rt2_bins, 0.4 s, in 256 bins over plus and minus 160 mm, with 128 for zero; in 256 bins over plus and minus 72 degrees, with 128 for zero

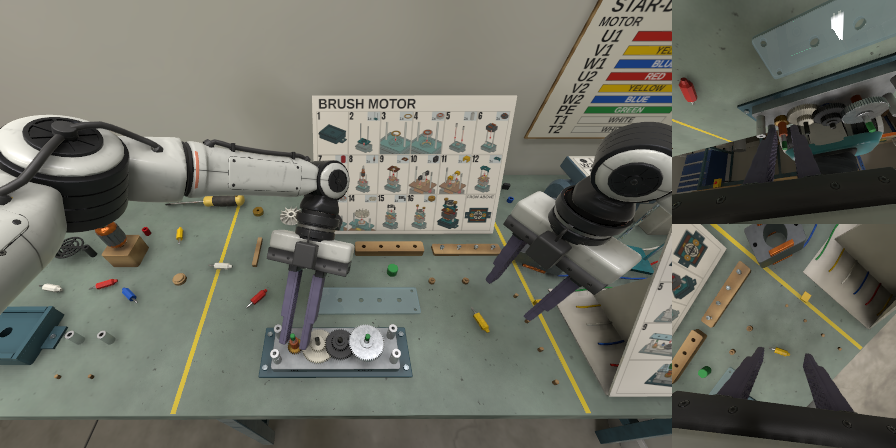R 380 -290 103, 0 0 -100, -87 -50 0, 64. L 326 66 57, -71 19 -68, -26 -97 0, 22. Base. Head 0 48. Camera 149 0 529, 67 0 -74, 0 -100 0

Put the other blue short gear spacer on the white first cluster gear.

0 128 128 127 128 128 128 127 131 133 165 126 121 128 210 128 128 128 128 128
